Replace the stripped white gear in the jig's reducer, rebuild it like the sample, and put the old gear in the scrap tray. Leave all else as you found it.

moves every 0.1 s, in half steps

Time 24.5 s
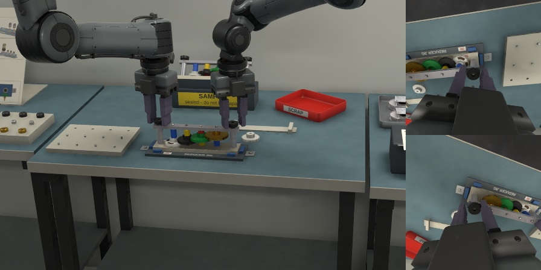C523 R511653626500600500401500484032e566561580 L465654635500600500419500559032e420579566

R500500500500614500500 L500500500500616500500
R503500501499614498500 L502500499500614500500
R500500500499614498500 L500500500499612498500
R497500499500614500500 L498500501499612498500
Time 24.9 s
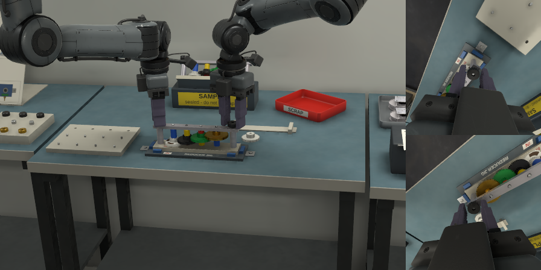C523 R511653626500600500424500565032e561567573 L465653636500600500494500600032e412580566

R500502500500614500500e469530458 L500500500500612500500
R500500500500612500500 L502500499500614500500
R500500500500612500500 L500500500499614498500
R500500500502614499500 L500500500499612498500
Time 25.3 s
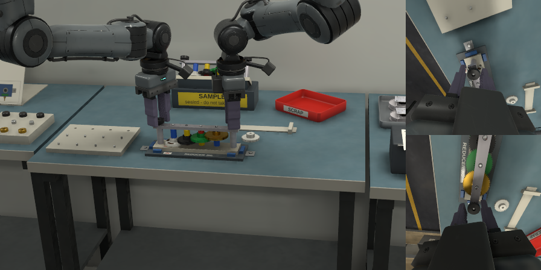C523 R511653626499600500500500600032e554573564 L465653636500600500572500569032e408580568

R500500500499614498500 L500500500500612500500
R500500500500612500500 L500500500500612500500e486498523
R498500501500612500500 L498500501500614500500
R500500500500614500500 L500500500499614498500
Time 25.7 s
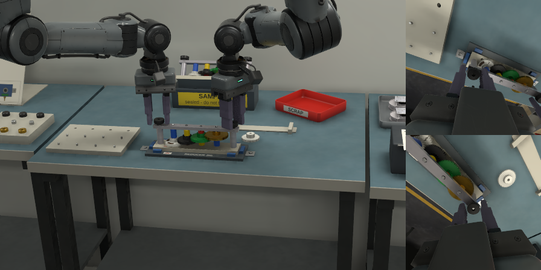C523 R511653626500600500577501564032e544578554 L465653636500600501599500489032e405580572

R500500500500614500500 L502500499497612499500
R500500500501614497500 L502500499498612501500
R500500500501612497500 L500500500500614500500
R500500500500612500500 L500500500500614500500e487492552
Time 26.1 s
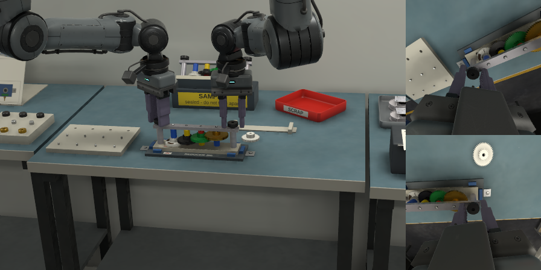C523 R511653626500600499598500482032e535580545 L465653635500600500556500417032e403579580

R498500501502612499500 L500500500500612500500
R501500502502612499500 L501498502500612500500
R500500500502612499500 L500500500498612501500
R500500500500614500500 L500500500498614501500
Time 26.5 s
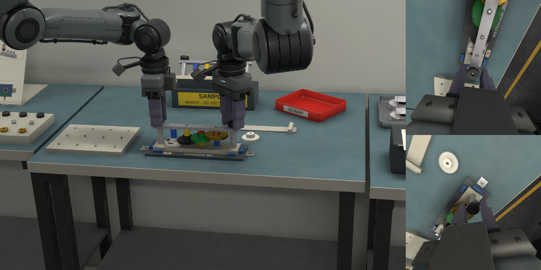C523 R511653625500600500550500413032e531580540 L465653635500600501473501404032e400576593

R501498502500612500500 L500500500498612501500
R499498503502612499500 L500500500500612500500
R500500500501614497500 L500500500499614498500
R500502500500614500500 L498500501497614499500
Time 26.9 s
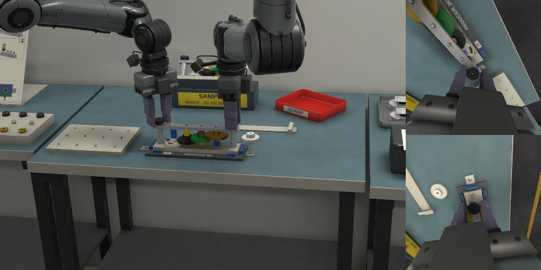C523 R511653626500600500466500406032e526580539 L465653635500600500409500459032e396570607

R500500500500612500500 L500500500500612500500
R502500499499612498500e484500508 L502500499500612500500
R500500500499614498500 L500500500500614500500
R501500502500614500500 L501500502500614500500
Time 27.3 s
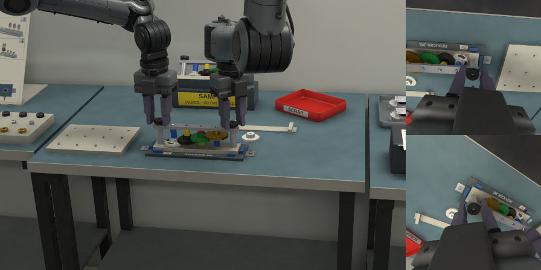C523 R511653626500600500406500465032e521580540 L465653635500600500410500543032e395563617

R498500501500604500482 L500500500500606500482e502476529
R500500500499564498500 L499500498500564500500
R502500499 L500500500497522499500
hold
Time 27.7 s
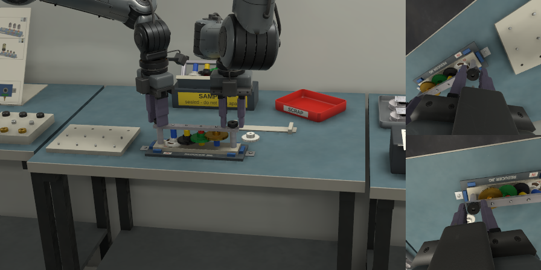C523 R510653626500600500401500515032e516579543 L465654635500600500442500582025e396560622

hold
R500500500500500500500 L500500500
R500500500500492500500 L500500500502492499500
R501500502500452500500 L500498500502452499500
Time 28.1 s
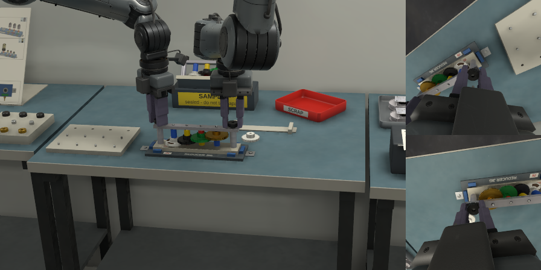C523 R511653626500600500401500513024e517579542 L465654635500600500441500580024e396560621

R501500502500408500500 L501498502500408500500
R501500502500390500500 L501498502500390500500
R500500500500386500500 L501498502500386500500
R500500500500386500500 L501498502500386500500
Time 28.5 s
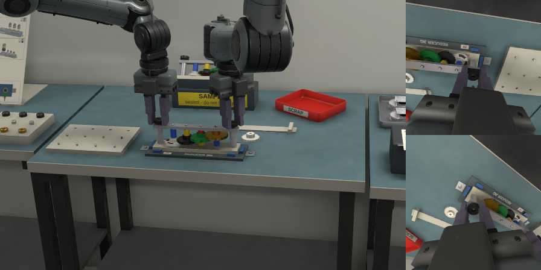C523 R511653626500600500414500450024e522580540 L465653635500600500404500527024e395565614

R500500500500384500500 L501498502500386500500e506532449
R500500500500386500500 L499498503500386500500
R500500500502386499500 L498498501500386500500
R500500500500386500500 L498498501500386500500
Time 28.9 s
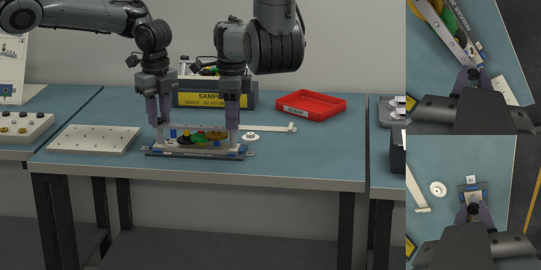C523 R511653626500600500494500400024e527580539 L466653635500600500424500435024e397572603

R500500500500386500500 L497498502500386500500
R500500500500388500500 L497500502500386500500
R500500500500388500500 L497500502501386502500
R500500500500388500500 L496498500501386502500
